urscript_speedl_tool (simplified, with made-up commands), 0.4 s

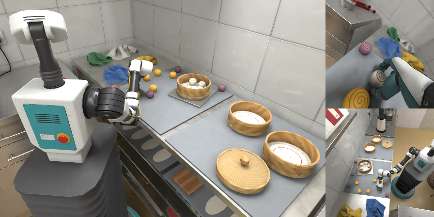R -179 722 1248, -5 100 7, -63 -9 77, 58, tips 15 10 124, 24 83 125, 7 83 125, -10 40 66, -22 39 59. Base. Camera 759, 1 58 82, 100 -1 0

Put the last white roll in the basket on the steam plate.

speedl(in_tool([0.001, -0.001, 0.004, 0.00, 0.00, 0.00]), a=5)
rq_move(144)
set_thumb([0.000, 0.015, 0.000])
set_index([0.000, -0.017, 0.000])
set_middle([0.000, -0.017, 0.000])
set_ring([0.000, 0.000, 0.000])
set_little([0.000, 0.000, 0.000])
set_base([0.000, 0.000, 0.000])
